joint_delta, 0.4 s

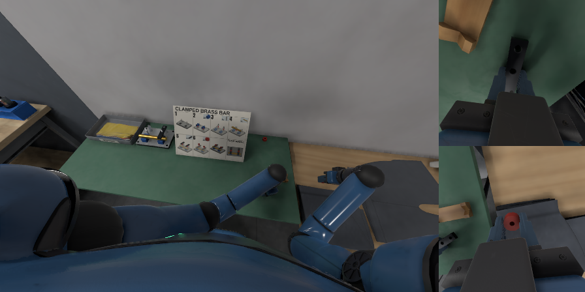R joints 38 8 118 12 -110 -31, 446 -442 963, 34 0 -94, -1 -100 0, 28. L joints -52 24 77 0 -101 -17, 387 -179 855, 0 0 -100, -93 -36 0, 23. Torso joints 705. Base. Head 9 54. Camera 102 11 1621, 57 9 -81, 15 -99 0

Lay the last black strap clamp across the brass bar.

R499499502500499501472 L500496538500474499477 B500500500
